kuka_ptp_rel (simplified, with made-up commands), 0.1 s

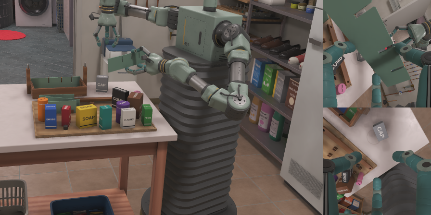R joints 92 57 -69 118 -132 140 9, 409 -289 1138, 0 0 -100, -100 -1 0, 61, tips 0 -38 146, 34 19 147, -34 19 147. L joints 39 45 -48 133 -123 33 -9, 427 1 1128, 33 -94 -10, 3 -9 100, 77, tips 0 43 147, 41 -25 147, -41 -25 147. Torso joints 433. Base. Camera 1405 1550 1648, -55 -75 -37, -82 57 8

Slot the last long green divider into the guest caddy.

L: PTP_REL {A1 -0.55, A2 -0.51, A3 0.23, A4 -0.24, A5 -0.10, A6 -0.87, A7 -0.18}
L: GRIP(61.8)
